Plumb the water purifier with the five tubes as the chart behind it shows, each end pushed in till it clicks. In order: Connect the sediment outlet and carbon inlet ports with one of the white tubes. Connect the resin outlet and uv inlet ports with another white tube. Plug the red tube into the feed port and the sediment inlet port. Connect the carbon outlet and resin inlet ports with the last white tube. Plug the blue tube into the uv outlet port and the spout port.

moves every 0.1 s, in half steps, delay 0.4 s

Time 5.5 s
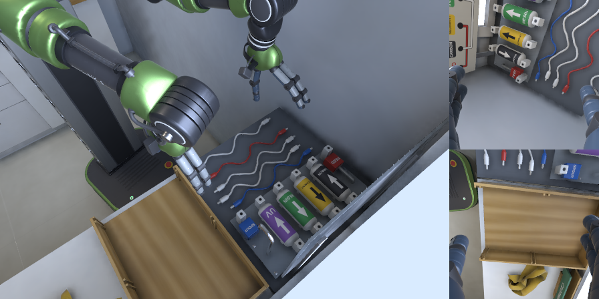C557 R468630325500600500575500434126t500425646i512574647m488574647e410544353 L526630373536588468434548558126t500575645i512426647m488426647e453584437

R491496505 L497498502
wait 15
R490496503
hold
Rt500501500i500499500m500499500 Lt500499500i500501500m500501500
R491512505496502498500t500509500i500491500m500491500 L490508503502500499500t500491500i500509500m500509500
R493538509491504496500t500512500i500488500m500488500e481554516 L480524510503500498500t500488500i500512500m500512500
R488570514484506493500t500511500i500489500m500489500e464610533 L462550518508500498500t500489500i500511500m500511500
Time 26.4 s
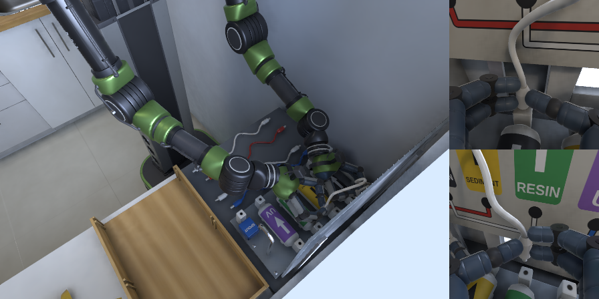C557 R552665312579527445446489417005t500490627i512512631m488512632e430632378 L583683330569526433429510430005t500510626i512488631m488487632e509629442

L501500502501500502500
L500500503
hold
hold
hold
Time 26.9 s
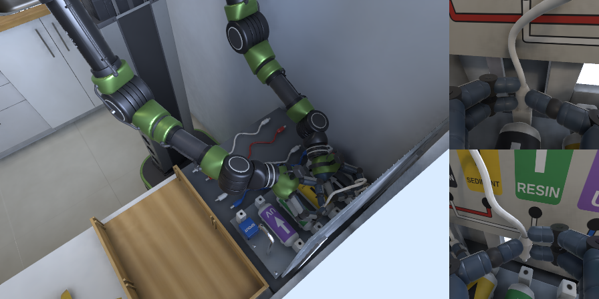C557 R552665313579527445446489417005t500490627i512512631m488512632e430632378 L583684330570526433429510430005t500509626i512488631m488487631e511628440

hold
L496500505t500486491i500515491m500516490
Lt500493496i500508495m500509494
L495500506t500505501i500498498m500499497
R497498502 L495500506t500512503i500492500m500493499
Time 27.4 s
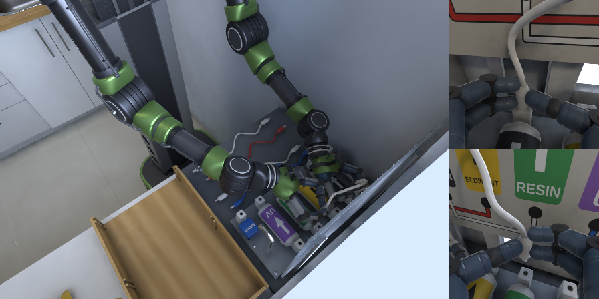C557 R553665312579527445446489417005t500490627i512512631m488512632e430632378 L583684330569527433429510431005t500509626i512488631m488487632e510629441

L491498509t500513503i500491500m500491499
R496500501 L490494510500498500500t500510503i500492501m500492501
R493500500499498498500 L480490517501496502500t500503501i500497500m500497500
R488502501499496498500 L471486528503494500500
R483504504496492498500 L458474547501490502500
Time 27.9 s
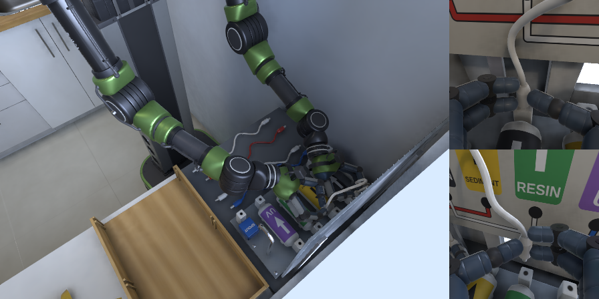C557 R553665312579527445446489417005t500490627i512512631m488512632e430632378 L583684331569527433429510430011t500514627i512486630m488486630e509630442

R483506510496488498500 L454458563500484500500
R495506521495484496500 L478436562498478501500
R515506531494484495500 L514420551497474500500
R542508539495488493500 L549414534494472499500
R564512541497496495500 L562418525493472497500
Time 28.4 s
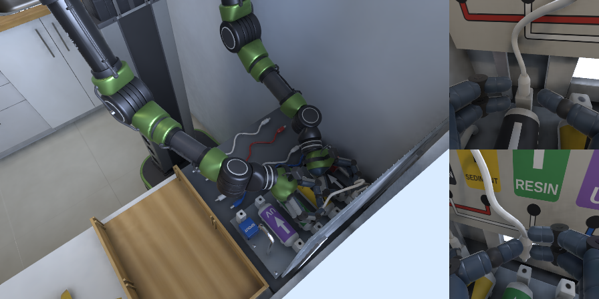C557 R551666312580526446448488416005t500490627i512512631m488512632e429633378 L579682335571528436431510428026t500522629i512479630m488479630e503633449

R577528536502508499500 L548430522496478498500
R582542525504516502500 L526446526500484497500
R565550512506518505500t500511493i500488493 L501472526503494498500
R542546500505514507500t500513492i500487492m500485491 L488492521503500498500
R519530496503508505500t500515490i500485491m500484490 L487502512
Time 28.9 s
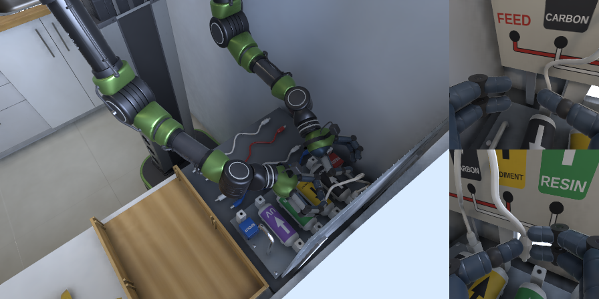C557 R556668318586521453455487412005t500490627i512512631m488512632e432632377 L582667346581527449445509417026t500522629i512479630m488479630e496635458

Rt500515489i500485490m500483489 L492502506500502500500
R500504500t500513492i500487492m500485491
Rt500511494i500489494m500487493
hold
R498498501m500487492
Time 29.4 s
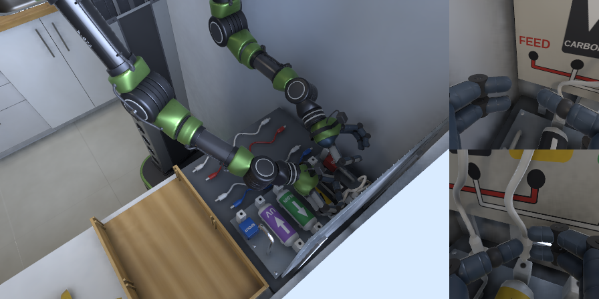C557 R569677320580525445446488416005t500490627i512512631m488512632e444627374 L584661350584527454450510414026t500522629i512479630m488479630e495636460

hold
hold
L497498502
hold
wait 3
R500504503498500501500
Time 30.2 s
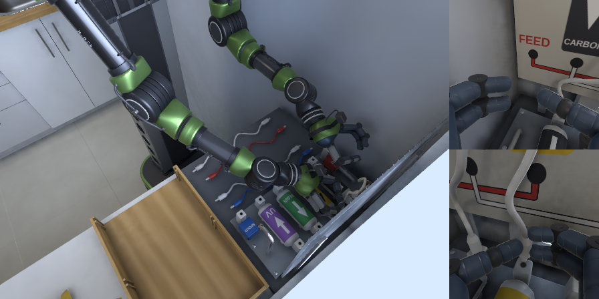C557 R569677320580526445446488417005t500490627i512512631m488512632e445626374 L584661350584527453449510414026t500522629i512479630m488479630e494636461

R500508503496500501500
R500510503
R498512501
R498512501
R498512501
R498512501
